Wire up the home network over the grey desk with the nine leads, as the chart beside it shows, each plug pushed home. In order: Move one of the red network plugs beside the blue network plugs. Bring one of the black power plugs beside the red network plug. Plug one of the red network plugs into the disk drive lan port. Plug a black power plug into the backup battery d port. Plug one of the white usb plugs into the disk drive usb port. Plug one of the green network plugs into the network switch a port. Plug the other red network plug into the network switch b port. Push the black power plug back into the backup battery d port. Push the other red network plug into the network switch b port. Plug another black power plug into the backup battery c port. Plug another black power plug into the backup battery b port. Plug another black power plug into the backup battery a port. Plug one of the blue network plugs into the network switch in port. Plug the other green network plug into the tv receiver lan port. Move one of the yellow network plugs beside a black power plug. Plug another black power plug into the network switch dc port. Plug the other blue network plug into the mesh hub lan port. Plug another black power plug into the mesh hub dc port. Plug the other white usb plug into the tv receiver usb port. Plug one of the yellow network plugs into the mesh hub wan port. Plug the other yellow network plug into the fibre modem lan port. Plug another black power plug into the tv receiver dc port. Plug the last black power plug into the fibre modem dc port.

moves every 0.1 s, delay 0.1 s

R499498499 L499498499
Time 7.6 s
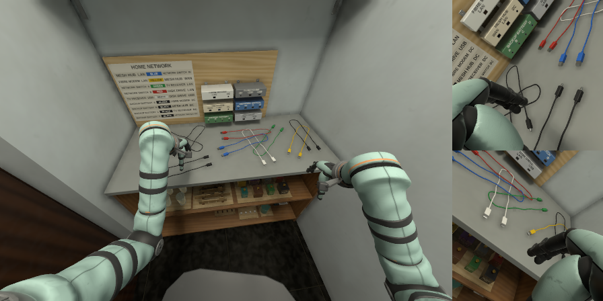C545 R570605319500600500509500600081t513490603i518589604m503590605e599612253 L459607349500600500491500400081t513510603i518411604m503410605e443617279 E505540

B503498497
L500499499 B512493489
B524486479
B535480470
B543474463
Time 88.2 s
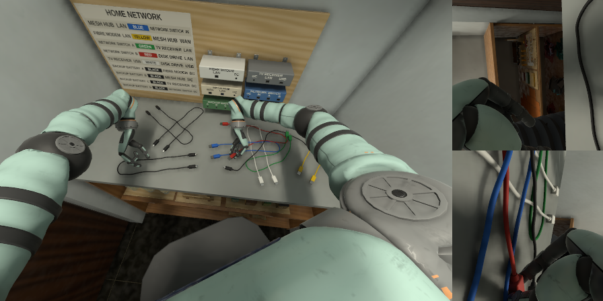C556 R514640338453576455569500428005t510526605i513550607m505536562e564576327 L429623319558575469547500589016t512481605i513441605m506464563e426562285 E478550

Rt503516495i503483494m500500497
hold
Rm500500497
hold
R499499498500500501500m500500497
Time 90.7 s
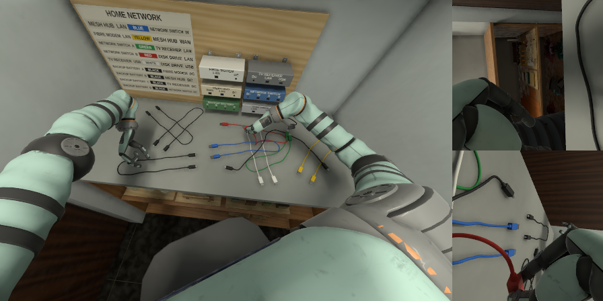C556 R528620359458576550424500435004t511527605i514548607m505538553e604590296 L429623319558575469547500589016t512481605i513441605m506464563e427563285 E478550

R508497511500527500500i501484494
R507498511501527500500e499513487
R506498511501527500500e495515489
R506499511500527500500
R506501514500525500500
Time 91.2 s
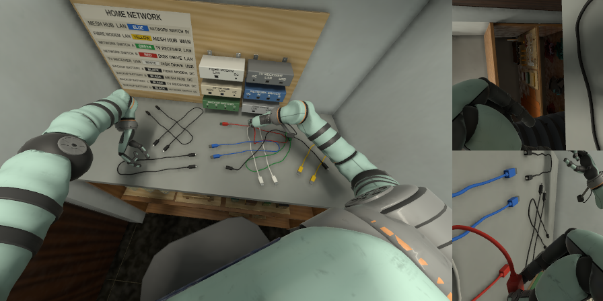C556 R534620366488576564402499482004t511526605i513548606m505538553e605596288 L429623319558575469546500589016t512481605i513441605m506464563e426563285 E478550

R505504516500522500500
R504509517500514499500
R502513517
R501512515501501500500
R500509512
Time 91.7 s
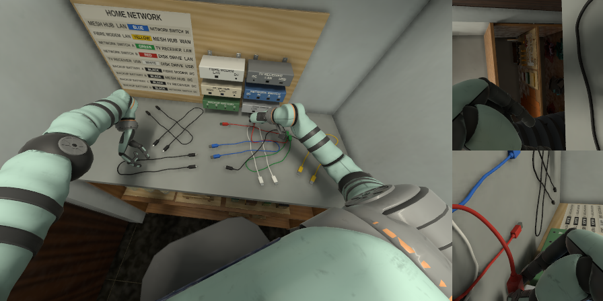C556 R537625376506576565400500509004t511526605i513548606m505538553e599602288 L429623319558575469547500589016t512481605i513441605m506464563e427563285 E478550

R500505505
R500500500t501512496i502488496
Rt501509497i502491497m500500501
Rm500500502
Rt502510498
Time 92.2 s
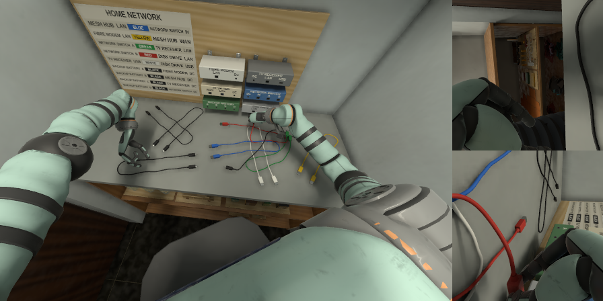C556 R537628379505576565400499509004t511526605i513548607m506538553e597603290 L429623319558575469547500589016t512481605i513441605m506464563e427563285 E478550

Rm500499502
hold
hold
hold
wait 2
R500497504500500502500
